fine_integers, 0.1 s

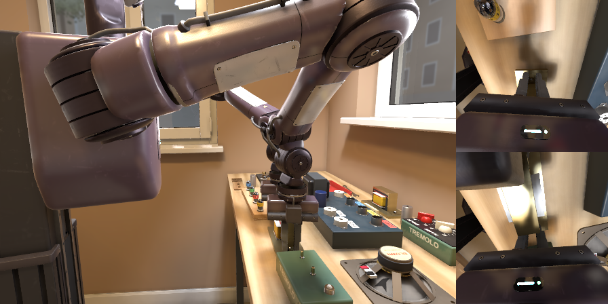R 425 -81 23, 0 0 -100, 91 -42 0, 15. L 466 37 24, 0 0 -100, 90 -43 0, 15. Base. Camera 120 -562 338, 30 94 -15, 95 -31 -2
42498,-8093,2345,-26493,-16864,63,1503,46636,3711,2391,26553,16786,66,1491,0,0,0

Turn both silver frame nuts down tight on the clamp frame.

42832,-8067,2287,-21666,-22771,21,1503,46360,3895,2284,21665,22774,42,2391,-3,-3,0
